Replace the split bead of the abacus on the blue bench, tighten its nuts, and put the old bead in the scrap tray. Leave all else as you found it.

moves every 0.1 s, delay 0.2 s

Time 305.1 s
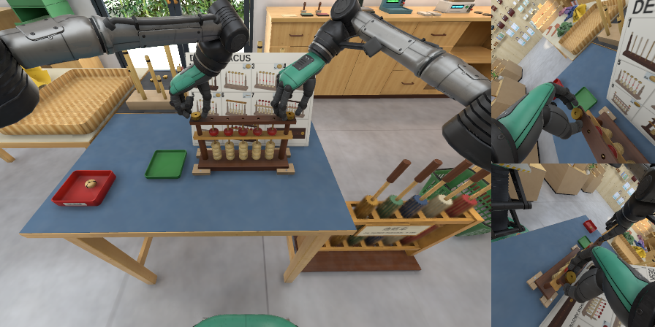C548 R528574361500600500407500464028t515525624i523568625m506567626r490540566l479539560e576535295 L466572359500600500598501482028t515475624i524432625m507432625r490460566l478461559e430519295

R501500500500503500500t499503500i500496500m500501500 L500500500500503500500t500497500i500504500m500505500
R501500500500511500500t499503500i500495500 L500499500500511500500t500496500i500504500m500499500
R500499500500522500500t500504500i501500500 L500500500499522500500t500499500i500501500m500502499
R500499499500536500500t501502499i500499499m500498499l500500499 L500500500499536500500t500493498i499503499m499505498r500500498l500500499
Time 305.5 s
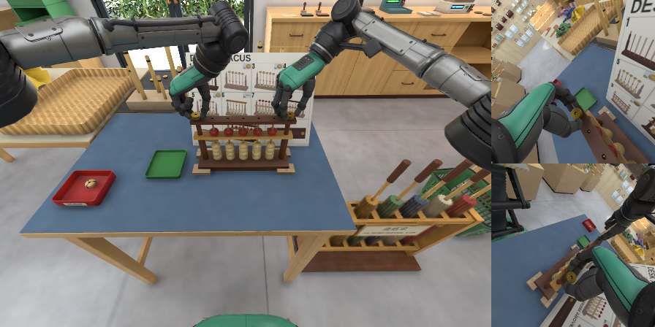C548 R528574361500600500406500466022t515527624i523563625m506566626r490540566l479539560e577535295 L466573359500600500598501479021t515472624i524436625m507437626r490460566l478461559e429519295

R500500499499548500500t502508498i499495498m500494498r500500498l500501498 L499500500500547500500t501488496i499505498m499508497r500500497l501500497
R499500499500554500500t502514496i498491497m499491497r500500497l501500497 L499499500500553499500
R499500499500555500500t501514496l501501497 L499499500500554499500t500487496i499506498r500500497l501499497
R499499500500554500500t501514496i498492498m499491497r500500497 L499499500500554499500t500485495i499507498m500507497r500500497
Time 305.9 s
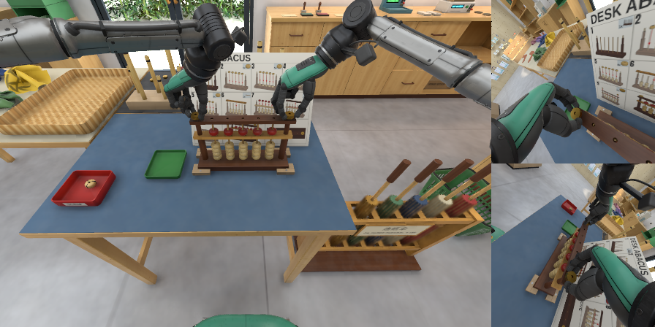C548 R528574360501600500401501513020t515530624i524563625m507566625r490540566l479539559e591537288 L466573359499600500578500437019t516471624i524437625m506437625r490460565l479461558e417518292

R499499500500554500500m500491497r500500497l500500498 L499499500500554500500l500500498
R500499500500554500500r500500497l500500498 L499499500500554500500t499485496r500500497l500500498
R500500500500555500500r500500497l500500498 L499499500500554499500l500500498
R500500501500555499500 L498499500499554499500r499500497l500499498
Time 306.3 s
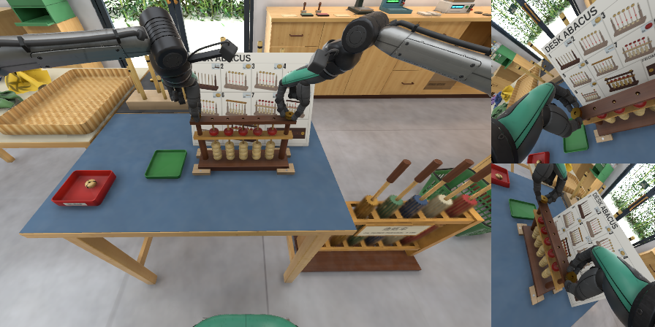C548 R527574360501600499438501579017t515531624i523561625m506565625r490540562l479540556e601533282 L466573359499600499511499401018t517470624i524437625m506438625r491460561l479460555e400522283

R500500501500555499500r500501497l500501498 L498499501500554499500
R500499501500555499500 L498499502500554500500
R500499501500555500500 L499500501500553500500t498486496r500499499l500499499
R500499501500554500500r499501499l500501498 L499499500499554500500
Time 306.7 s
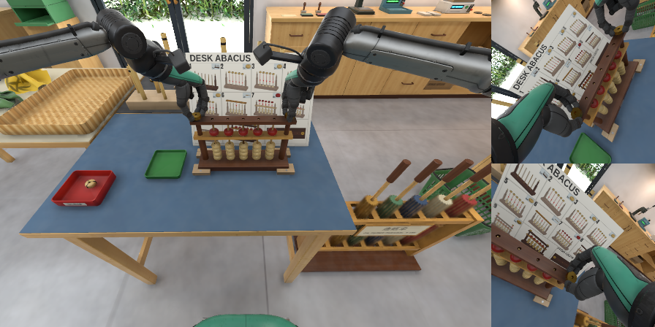C548 R527574361499600499511501599018t516531624i523561625m506565625r491540559l479540553e594529286 L466573359498600500437498422018t517470624i524437625m506438625r490460558l479459552e394528279

R500499500500554500500 L499499500499554499500
R500499500500551500500 L500499500499551499500i498509497m500508497r500499499
R500499500500542500500r500501499 L501499499499542499500
R500499499499529499500 L501499499499530500500
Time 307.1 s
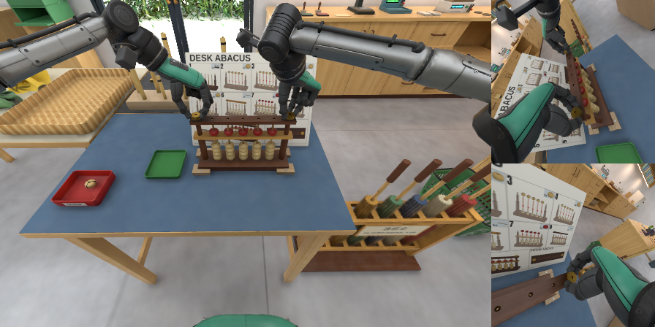C548 R527574361498600501578501562018t516530624i523561625m506564625r490542557l478541551e577529294 L466572359498600502401498488018t516470624i524436625m506437625r490459557l478458551e403534286

R499499499499515500500 L500499499499516500500t497486495r500498499
R499499499500505500500
hold
L500499499
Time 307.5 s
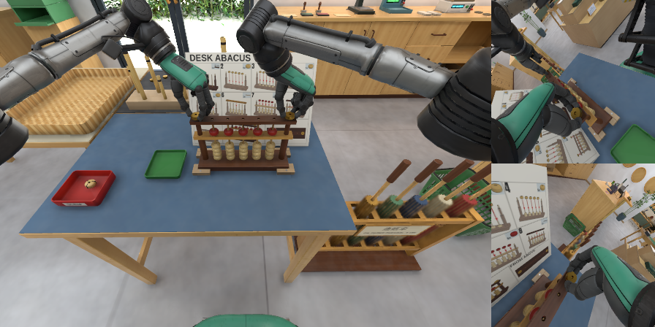C548 R527574361499600501598501522017t515531624i523561625m506565625r490542556l478542551e565530297 L466573359500600502405499533018t516470624i523437625m506438625r490458556l478458551e415535293

hold
Li499507498
Rt500509497i499495498m500494498e501495499 L500498499t499490498i499505499m500505499
R499498498t500502500i500499500m500499500 L499497499t500498500i500501500m500501500
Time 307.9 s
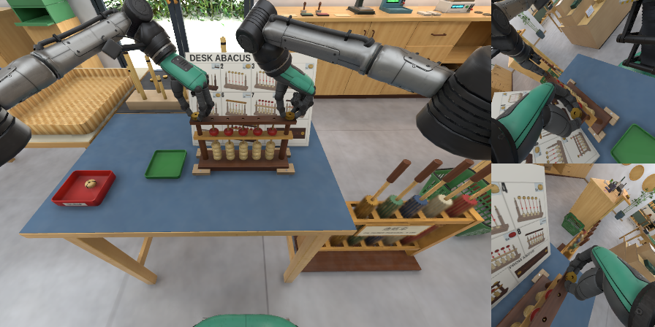C548 R527574361499600501598501521017t515531624i523561625m506565625r490542556l478542551e565530297 L466573359500600502406499533018t514470624i523437625m506437625r490457556l478458551e416535293

R499497498500498500500t500499500i500501500m500501500e502492499 L499496500500499500500t500501500i500499500m500499500
Rt500499500i500501500m500501500e501491499 Lt500501499i500499499m500499499
R499498499500495500500t500498500i500501500m500501500 L499497499500495500500t500502499i500499499m500499499
R499499499500485500500t500497500i499502500m500502500e512487496 L499498499500486500500t500503500i500498500m500498500
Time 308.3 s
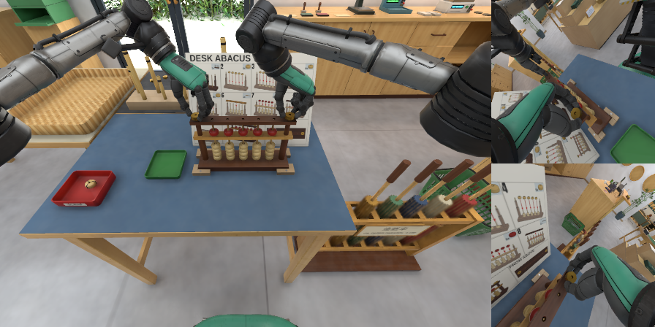C548 R527573361499600501598501521020t515529624i524563626m506566626r490542556l478542551e565528297 L466572359500600501405499533021t514471624i524436625m506436626r490457556l478458551e416535293

R500499499500473500500t500494500i499508499m500506499r500499502l500499501 L499500499500473500500t500506500i500494500m500493500r500501502l500501501e470500486
R500499498500459500500i500508499m500506499r500497503l501498505 L499501500500459500500t501505501i500494501r500504504l500500503
R500500498501449500500t500496500i501505500m500503500r500499506l500499504e547497484 L499500500500449499500r500501505l500501503
R501499498501446500500r500499504l500499503 L500500499501446498500r500501503l501503504
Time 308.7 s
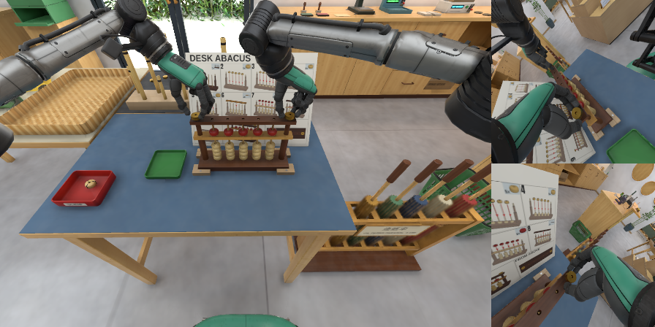C548 R527573361499600501591500541027t515526624i523567625m506569626r490542556l478541551e570523296 L466572359499600501401499513027t514475624i524432625m506432625r490457556l478458551e409535290

R501499499501447500500m500499500l500499504 L501499499501447499500r500499504l501502505
R501500499500449501500r500500502l501499504 L501499499501449499500e483483484
R501499500500450501500r500500502 L501499500501450499500r500500503
R501499500501450501500r500500502 L501499500500450499500l500500502
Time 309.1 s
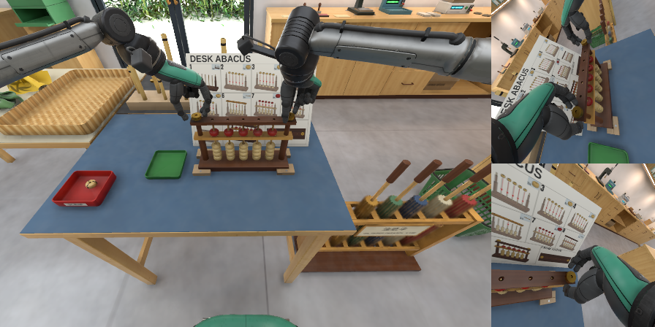C548 R527573361500600500539500592035t515522624i524572625m506573625r490540562l478539556e588524289 L465572359499600500418499442035t515478624i524428626m506428625r490459562l479461557e395533281

R501500500501449501500r500500502l500500501 L501500500500449499500r500500502l500500501
R501500500501448501500r500500502e513510491 L501500500500449500500r500501501
R501499501500449501500 L501499500500449501500r500501501e527487519
R502499501500450501500 L501500500500450501500
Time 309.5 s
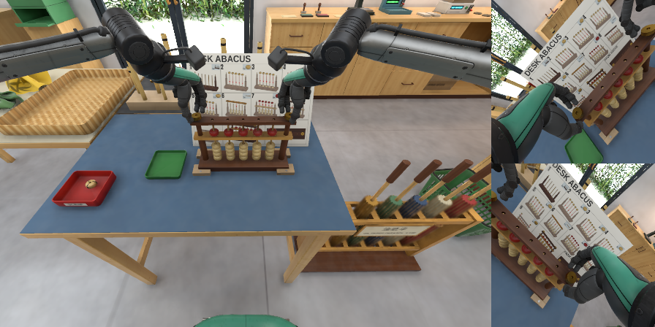C548 R527574360500600500468500595035t515522624i524572625m506572625r490540564l479539559e600529282 L466572359500600500477500403035t515478624i524428626m506428625r490459565l479461559e394527280

R502499501500449501500 L501499500500449501500
R501500500500448501500 L500501500499448501500e543495523
R500500501500446501500 L501500500499445501500
R500500501500446501500 L501500499499445501500e551493518
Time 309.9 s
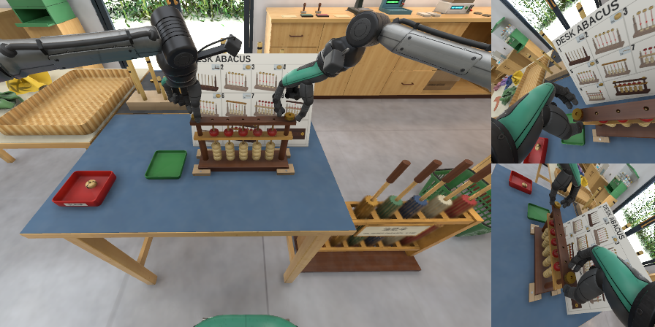C548 R528574360501600500413501549035t515522624i524572625m506572625r490540566l479539560e598533284 L466572359501600501547500412035t515478624i524428626m506428625r490460566l479461559e406523288

R500500500500454501500 L502500498499454501500e547487512
R500499499500466500500 L501498498499466501500e537486506
R501499499500481499500 L501498498499482501500
hold
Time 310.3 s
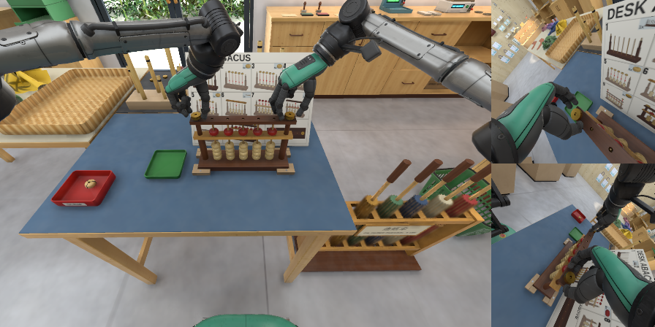C548 R528573360499600500402499479035t515522624i524572625m506572625r490540566l479539560e582535293 L466572359500600500594500466035t515478624i524428626m506428625r490460566l479461559e425519294

L500501498499499500500
hold
Rt500502500i500497500m500497500 L500500500500500500500t500497500i500504500m500502500
R500501500t500504500i500495500m500495500 L499501501t500495500i500506500m500504500
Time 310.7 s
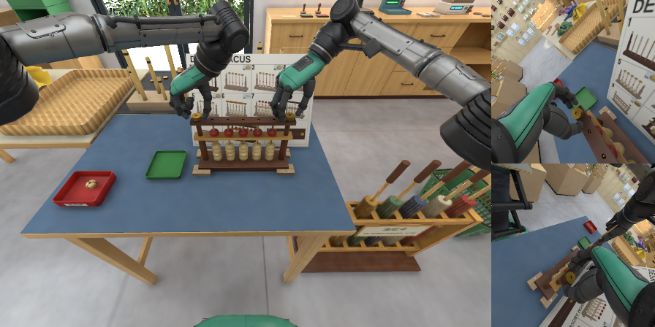C548 R528574361500600500407500463035t515522624i524572625m506572625r490540566l479539560e575535296 L466572359500600499598500482035t515478624i524428626m506428625r490460566l479461559e431518296

R501501501500501500500i500495500m500495500 L499502501500501500500t500495500i500506500m500504500
R501501501t500503500i500495500m500495500 Lt500495500i500506500m500504500
R500500500500501500500t500503500i500495500m500495500 L500500500500501500500t500496500i500506500m500504500
R500500499500501500500t500503500i500495500m500495500 L500499500500502500500t500501500i500506500m500504500
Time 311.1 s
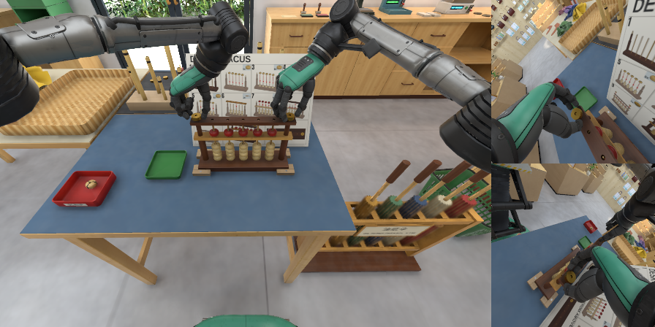C548 R528574361500600500407500463027t515525624i524567625m506568625r490540566l479539560e575535296 L466573359500600499598500482026t515474624i524434626m506432625r490460566l479461559e431519296

R501500500500503500500t500503500i499500500m500501500 L500499499500503500500i500501499m500504500
R501500500500513500500t500504500 L500500500500512500500m500504500
R500500500500524500500t500502500i499496499m500496499 L500500500500524500500m500505500
R500499499500538500500t500508498i499491498m500492498r500500498l500501498 L500499500500538500500t500496499i499502499m500501499
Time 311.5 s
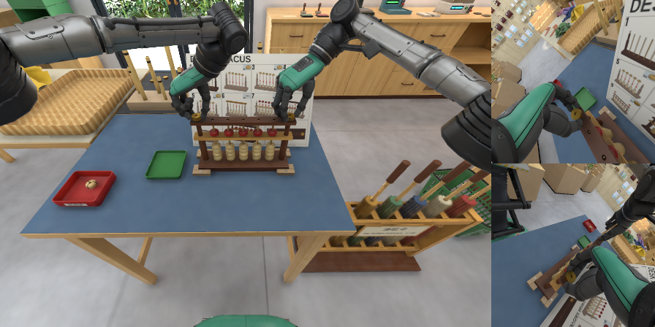C548 R528574361500600500406500465022t515528624i524564626m506565626r490540566l479539560e576535295 L466573359500600499598500479021t515474625i524438626m506437625r490460566l479461559e430519295

R499499499500548500500t501514496i499488497m500490497r500500497l501500497 L500499500500548499500t500490498i499505499m500502498r500500498l500500499
R499500499500553500500t502516495r500500497l501501497 L499500500500553499500t501484496i499508498m500504497r500500497l501500497
R499499499500554500500r500500497l501501497 L499500500500554499500t501482495i499509498m500506498r500500497
R499499499500555500500t503515495r500500497 L499499500500554499500m500506498r500500497l501499497
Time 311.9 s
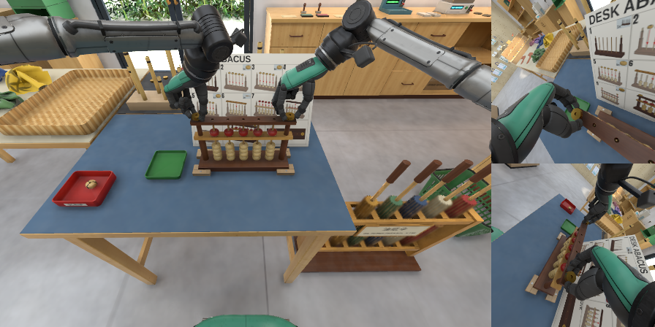C548 R528575361501600500401501514019t514529624i524562625m507564626r490540564l479539558e591537288 L466573360500600499576500435020t515473624i524438625m506438625r490460565l479461559e417517291

R499499500500555500500m499491496r500500497l500500498 L498499500500554499500r500500497
R499500500500554500500r500500497l500500498 L498500500500554499500i498509497r500500497l500500498
R499499500500554500500 L498500500500554499500r500500497l500500498
R499499501500555500500t504515495m500492497r500501498l500501498 L498500500500553499500
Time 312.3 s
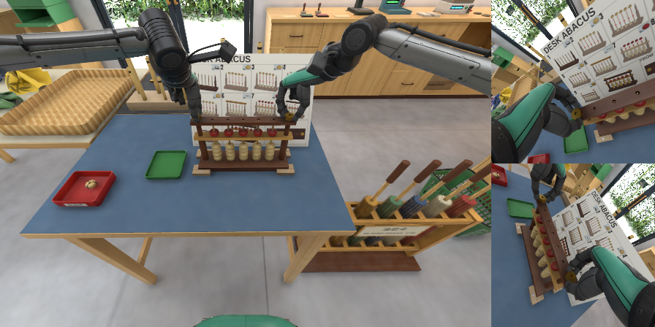C548 R528574361500600499440501580018t514530624i524562625m506563625r490540560l479540555e601533281 L466573359499600499508499400018t516472624i524438625m506439625r490460561l479460555e400521283

R499499501500555499500 L498500500500553499500i498510497r500499498l500499498
R499499501500555499500 L498500501500554500500
R499499501499555499500r499501499l500501499 L498500501499554500500
R499499501499555499500 L499500500499554499500t500484495r499499499l500499499
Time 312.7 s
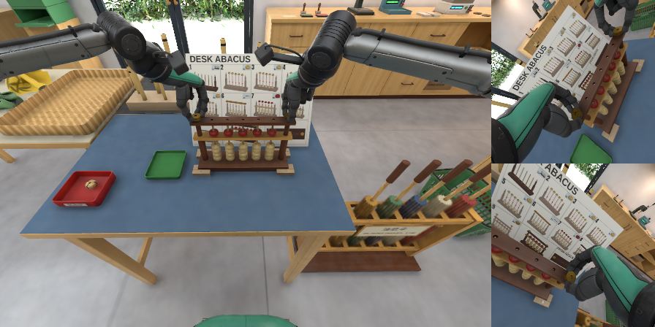C548 R527574361498600499512501599018t515529624i524561625m506563625r490541558l479541552e594530286 L466573359498600500436498423018t516471624i524438626m506439625r491460558l479460553e394528279

R499499501499555499500 L500500500499554499500
R499499501500551499500r500501499 L500500500499551499500
R499499500500541499500 L500499499499541500500t500485496i498511496m500507497r500499499l500500499
R499499499499529499500 L500499498499528500500
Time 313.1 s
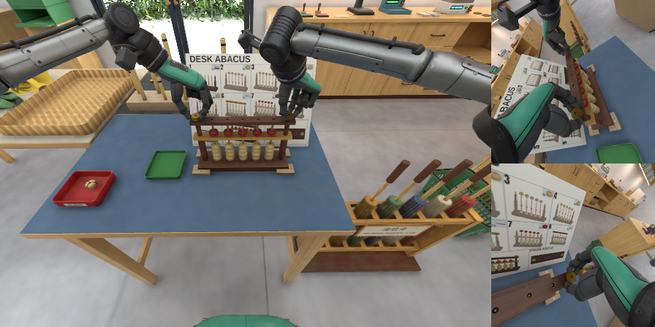C548 R527574362497600501579502561018t515529624i524561625m506563625r490542557l478542551e577530295 L466573360498600501401498490018t516471624i524438626m506438625r490459557l478459552e403534287

R499499499499515499500 L500499498499514500500t500487497i498510497m500506498r500499499
Lt501490497i499507498m500505498r500499499
Lt501489497
Lt501488497i499508498
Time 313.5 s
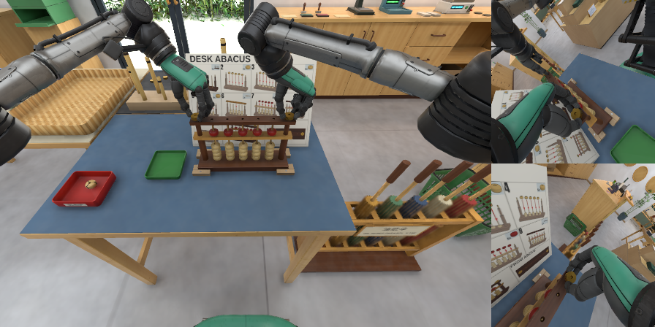C548 R527574362498600501598501522018t514529624i524561625m506563625r490542556l478542551e565531297 L466573359500600501405500532018t514472624i524439625m506438625r490458556l478458551e416535293

R498498500t503510498i499495499m500495499e500494499 Lt501493499i499505499m500503499
R498496499t500502500i500499500m500499500e500491499 L498498499t500499500i500501500m500501500
R498496499500499500500t500499500i500501500m500501500e500491499 L497497499t500501500i500499500m500499500
R498496499t500499499i500501499m500501499e500493499 L498497500500499500500t500501500i500498500m500499500
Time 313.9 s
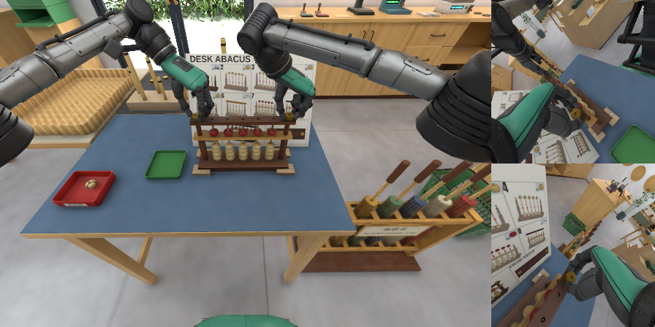C548 R527574362499600501598501522018t514529624i524561625m507563625r490542556l478542551e565530298 L466573359500600501405499533019t514472624i524438626m506438625r490457556l478458551e416535294

R498497499500494500500t500498499i500502499m500501499e503491499 L499499500500495500500t500502499i499498499m500498499
R499499499500484500500t500497500i500502500m500501499e513486496 L499500500500485500500t500503500i499498499m500499499
R499499499500472500500t500494501i499508500m500506499r500499502l500499502 L499500500500471500500t500507500i499492499m500493499r500502502l500501502
R500499498500458500500t501496501i499508500m500506500r500499504e538491488 L499500500501457500500t501504500i500492500m500493500r500501503l500501503e456498476
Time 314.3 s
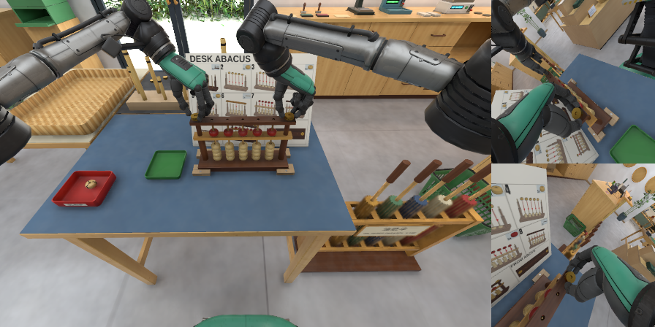C548 R527573362499600502597501525023t514528623i525564625m507567626r490542556l478542551e566527297 L466572359499600501405499530023t514473624i524435626m506435626r490457556l478458551e415534293

R500500498500448500500i499505500l501498505 L499500499501448499500i500494500r500500505l501503504
R501499498501446500500t501499500i500501500m500501500r500499506l500499504 L500499499501446499500i500499500r500501506l501501505
R501498499501448500500l500500503 L501498499501448499500i500501500r500501503
R501499499501449500500r500499505l500500502 L501499500501450499500r500500502l500500502e484484484
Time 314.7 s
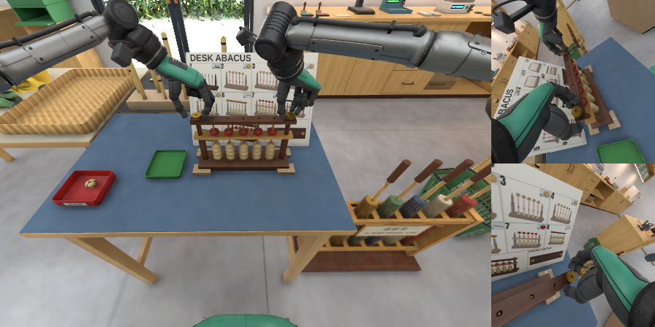C548 R527573361499600500569501572035t515523624i524572625m507572625r490541560l478540554e580523292 L465572359498600500403498475036t515478624i524427625m506428625r490458559l478460554e400533285

R501500499501450500500r500500502 L501499500501450499500r500500502l500500502
R501500499501450500500r500500502l500500501 L501499500501450499500
R501500500500449501500l501500501 L501500499500449500500r500500502l500500502
R501500501500449501500 L501500500500449500500r500500502e518486513
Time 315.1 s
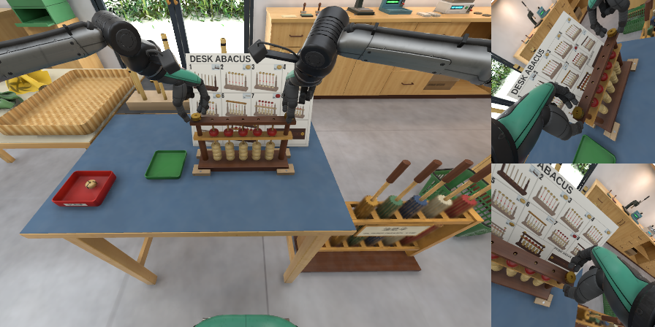C548 R527573361500600500502500600035t515522624i524572625m507572625r490540565l478540558e596526285 L465572360499600500445499416035t515478624i524428625m506428625r490459563l478461558e393528278

R502500501500450501500 L501500500501449501500
R502500501500450501500l500499501 L501499500500450501500r500501501l501500500
R501499501500449501500e485512512 L501499500500449501500e539492523
R501500500500448501500 L501500500500448501500
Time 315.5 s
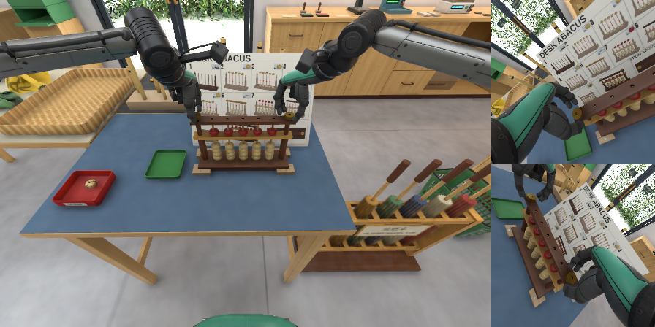C548 R527573360500600500435500576035t515522624i524572625m507572625r490540566l479540559e601531281 L465572359500600500515500401035t515478624i524428625m506428625r490459566l478461560e399523283

R501499501500446501500 L501500500500445501500
R500500501500446501500 L501500499499446501500e552496519
R500500500500455501500 L501500498499455501500e545490512
R500500499500468500500 L501498498499468501500e535488506
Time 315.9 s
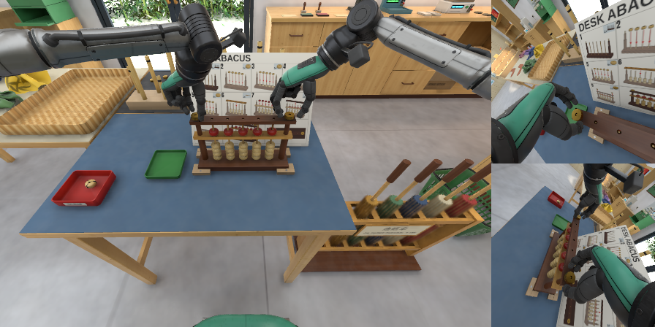C548 R528573361500600500401500512035t515522624i524572625m507572625r490540566l479539559e591536289 L466572360501600501578500438035t515478624i524428625m506428625r490460566l479461560e416522292

R500499499500483499500 L501498498500483501500
hold
hold
hold
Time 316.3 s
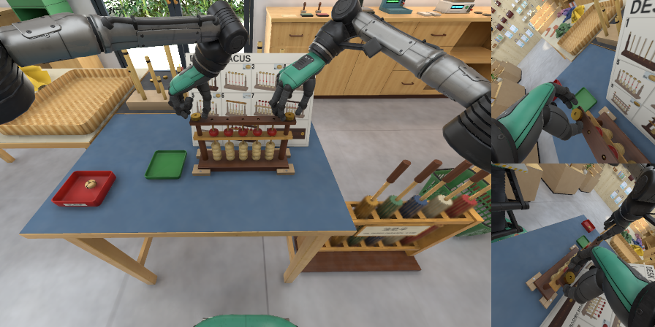C548 R528573361499600500407499464035t515522624i524572625m507572625r490540566l479539559e575535295 L466572359499600500598501481035t515478624i524428625m506428625r490460566l479461560e430518295

R501501500500500500500t500502500i500497500m500497500 Lt500498500i500503500m500503500
R502502500t500504500i500495500m500496500 L501501500t500496500i500505500m500504500
R502503500m500496500 L501502500m500504500
R501502500t500503500i500495500m500496500 L501502500t500497500i500505500m500504500
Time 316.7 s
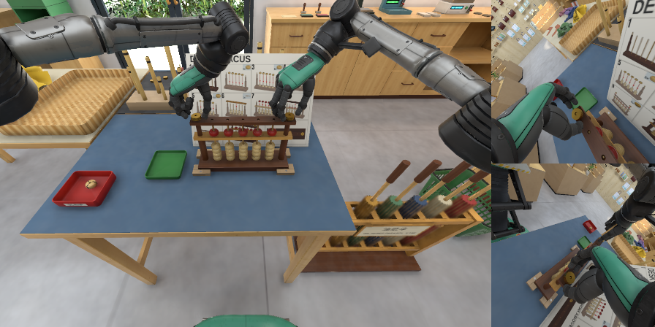C548 R528574361500600500407500464034t515523624i524571625m507572625r490540566l479539559e575535296 L466573359499600500598501482034t515478624i524429625m506428625r490460566l479461560e430519295

R501501500500501500500t500503500i500495500m500496500 L500501500500501499500t500497500i500505500m500504500
Ri500495500m500495500 Lt500497500i500505500m500504500
R500500500500502500500t500503500i499500500m500501500 L500499499500502500500t500497500i500505500m500505500
R500500500500506500500t500503501i500501500 L501499500500506500500t500497500i500501500m500505500
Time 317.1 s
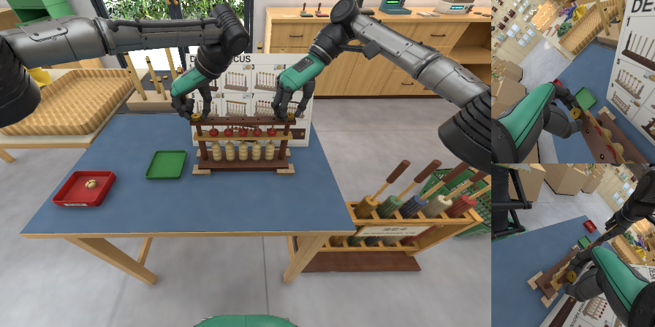C548 R528575361500600500407500464024t515527624i524565626m507567625r490540566l479539559e575536295 L466573359499600500598501481024t515474624i524435625m506434625r490460566l479461560e430519296

R501500500500511500500t500503501 L500500500499511500500t499500500i499501500m500501500
R500499499500517500500t500502499i500496499m500497499r500500499 L500500500500517500500t500492498i499505498m500503498r500500498l500500499
R500499499500522500500t500507497i499493498m500494498r500500497l500501498 L500500500500522500500t501485495i499509497m500507496r500500497l500500497
R499500499500525500500t500507497l501500497 L500500500500524500500t501486496i499508497m500506497r500500497
